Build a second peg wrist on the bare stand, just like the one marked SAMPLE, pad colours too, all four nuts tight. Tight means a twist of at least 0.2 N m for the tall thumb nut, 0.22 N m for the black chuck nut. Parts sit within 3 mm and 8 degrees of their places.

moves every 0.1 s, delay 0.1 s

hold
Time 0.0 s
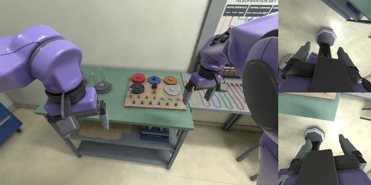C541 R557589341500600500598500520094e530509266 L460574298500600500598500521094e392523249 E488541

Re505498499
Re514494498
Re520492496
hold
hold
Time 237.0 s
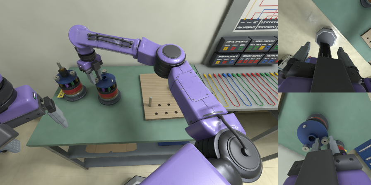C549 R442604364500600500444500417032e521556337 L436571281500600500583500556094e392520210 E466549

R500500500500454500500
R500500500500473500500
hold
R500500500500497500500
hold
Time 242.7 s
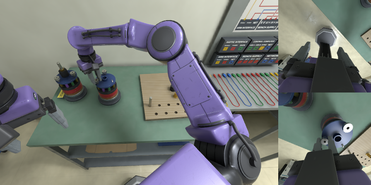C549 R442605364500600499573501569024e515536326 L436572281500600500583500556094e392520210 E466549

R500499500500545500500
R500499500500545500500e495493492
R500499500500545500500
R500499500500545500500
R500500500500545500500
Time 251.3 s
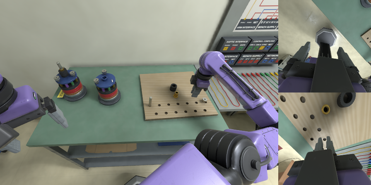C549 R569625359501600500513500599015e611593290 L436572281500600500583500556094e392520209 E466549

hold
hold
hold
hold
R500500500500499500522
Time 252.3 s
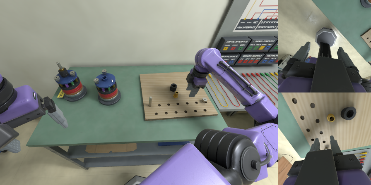C549 R567623359500600500495500600037e610592292 L436572281500600500583500556094e392520210 E466549

R531508497500464500500e500515482
R532508497500463499500e501508484
R532508497500463499500e503503483
R531507496500464499500e502503484
R529506496500467500500e502503486
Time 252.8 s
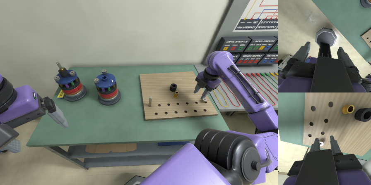C549 R580626358500600500444500583037e610598284 L436572281500600500583500556094e392520210 E466549

R524503497500474500500e501503489
R518502498500482500500e501500493
R510500499
hold
R501500500
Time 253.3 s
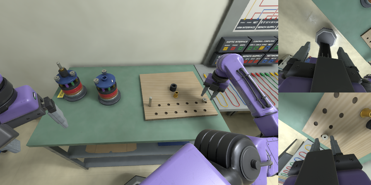C549 R590627357500600500418500557037e611599280 L436572281500600500583500556094e392520210 E466549

hold
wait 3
R500510501
R500519502
R500526502
R500524502
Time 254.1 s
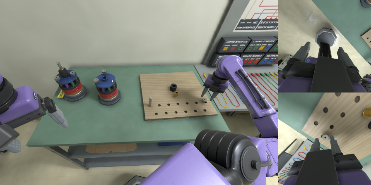C549 R591629357500600500418500557037e610600280 L436572281500600500583500556094e392520210 E466549

R500516501
hold
hold
hold
R499500500500499500478
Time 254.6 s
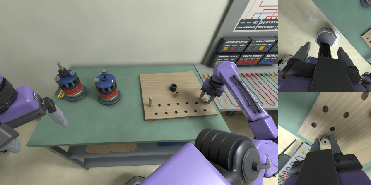C549 R591637358500600500418500557037e609604279 L436572281500600500583500556094e392520210 E466549

hold
hold
R500499500
R499498500
R494493500
R486487501500499500500
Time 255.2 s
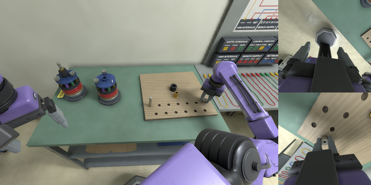C549 R590637358500600500418500557024e609604279 L436572281500600500583500556094e392520210 E466549

R470481502500494500500
R454478503500487500500e503483522
R443476504500481500500e501481530
R439475505500478500500
R438474505500478500500
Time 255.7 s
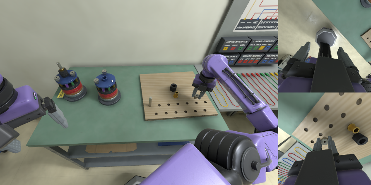C549 R576629359500600500411500546024e610598286 L436572281500600500583500556094e392520210 E466549

R437474504500477501500
R436474504500477501500
R436474504500477501500
R436475505500477501500
R437475505500477501500
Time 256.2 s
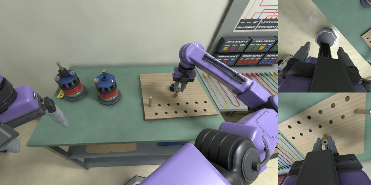C549 R546617361501600500400501510024e607584304 L436571281500600500583500556094e392520210 E466549

R437476505500477501500
R436476505500478501500
R435477505501478501500
R435477505501477501500
R435478505501477501500
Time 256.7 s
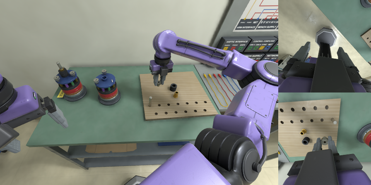C549 R518607363501600500403501476024e593562322 L436571281500600500583500556094e392520209 E466549

R435480505500477501500
R434481505500477501500
R433483505500477502500
R433484505501477502500
R433487505501477502500e439490513
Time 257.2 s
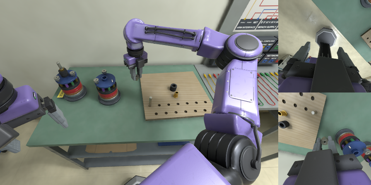C549 R490599365501600499417500444024e570547333 L436571281500600500583500556094e392520209 E466549

R435489505501478501500e439495510
R439492505500481501500e441499506
R451495504501487501500e452500502
R465497503501492501500e466501500
R481497502
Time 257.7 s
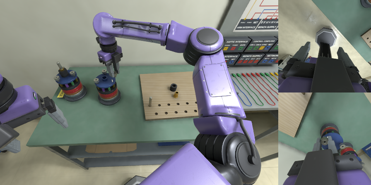C549 R464595367501600499436500423024e544544337 L436572281500600500583500556094e392520209 E466549

hold
R499499501
hold
hold
hold
hold
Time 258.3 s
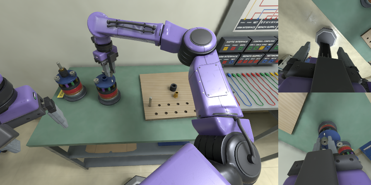C549 R461595367500600500438500422024e539544337 L436572281500600500583500556094e392520210 E466549

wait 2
R500508501
R500516502
R500520501
R500517501
R500514500
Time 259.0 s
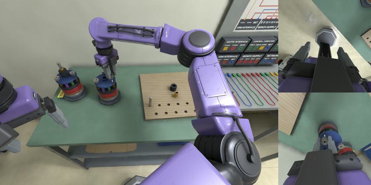C549 R461600368500600500438500422024e539546337 L436572281500600500583500556094e392520209 E466549

R500511500
R500508500
hold
hold
hold
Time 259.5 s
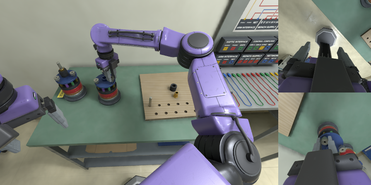C549 R461604368500600500438500422024e539547338 L436572281500600500583500556094e392520210 E466549

R500500501500513500500
R500500501500527500500
R500500501500546500500e498490496
R500500500500558500500
R500499500500566500500
R500499500500569500500e494482491
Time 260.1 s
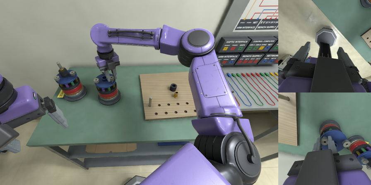C549 R461604368500600500410500457024e539544337 L436572281500600500583500556094e392520210 E466549

R500499500500569500500
R500499500500570500500
R500499500500570500500e491481489
R500499500500570500500
R500499500500569499500
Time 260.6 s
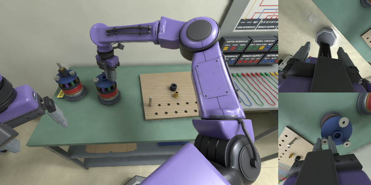C549 R461604368500600500413500549024e536536332 L436571281500600500583500556094e392520210 E466549

R500499500500569499500e488483487
R500499500500569499500
R500499500500569500500
R500499500500569500500
R500499500500569500500e484485483
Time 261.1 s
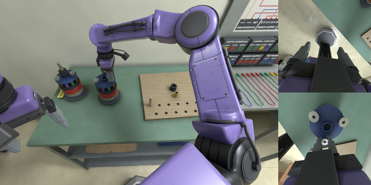C549 R461604368500600500510500599024e531528326 L436572281500600500583500556094e392520210 E466549

R500499500500570500500
R500499500500570500500
R500499500500570500500e481490482
R499499500500569500500
R499499500500569500500
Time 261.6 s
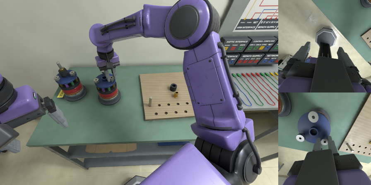C549 R461604368500600500592500539024e523522318 L436572281500600500583500556094e392520210 E466549

R499499500501569500500
R499499500501569500500e480495483
R499499500501567500500
R499499500500558500500
R499499500500544500500
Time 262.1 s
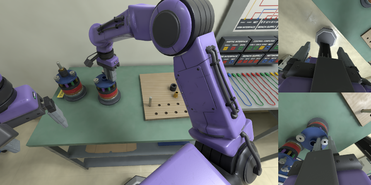C549 R461604368500600500585500448024e515519310 L436571281500600500583500556094e392520210 E466549

R499499500500519500500
R499499500500494500510
R499499500500465500508
R500500500500444499500
R501501500500432500500
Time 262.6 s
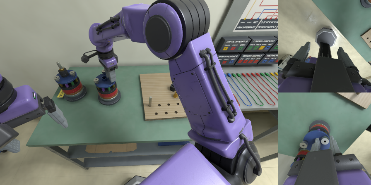C549 R461604368500600500564500423032e513519309 L436571281500600500583500556094e392520210 E466549

R501501500500428500500e522504520
R501500500500427500500
R500500500500427500500
R500500500500427500500
R500500500500428500500e520513521
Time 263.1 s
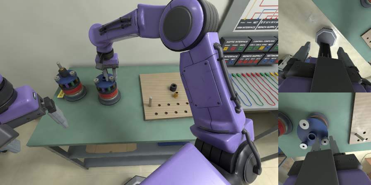C549 R461604368500600500600500509032e521521317 L436572281500600500583500556094e392520209 E466549

R500500500500428499500
R501500500500428499500
R500500500500427500500
R500500500500427500500e517517518
R500500500500427500500
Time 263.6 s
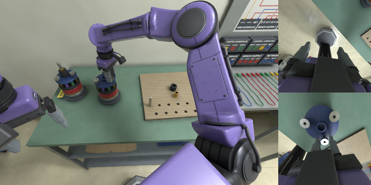C549 R461604368500600500526500597032e529527325 L436571281500600500583500556094e392520209 E466549

R500500500500428500500
R500500500500428500500e512520515
R500500500500428500500
R500500500500427500500
R500500500500427500500
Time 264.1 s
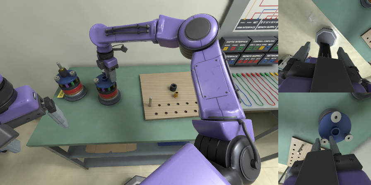C549 R461604368500600500425500566032e535536332 L436572281500600500583500556094e392520210 E466549

R500500500500428500500e507520511
R500500500500428500500
R500500500500428500500
R500501500500427500500e505520508
R500501499500427500500
